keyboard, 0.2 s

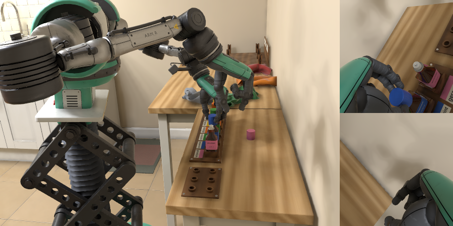R 133 271 737, 0 100 1, 100 0 10, 11, tips 15 29 124, 15 65 126, 6 44 74, -10 40 66, -21 39 60. L 115 412 1024, -1 100 1, -71 -1 70, 24, tips 15 -27 125, 23 -66 125, 6 -65 125, -10 -40 63, -21 -39 57. Camera 524, -2 35 93, 100 7 0

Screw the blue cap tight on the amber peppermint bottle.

R> x1 L> e16 x15
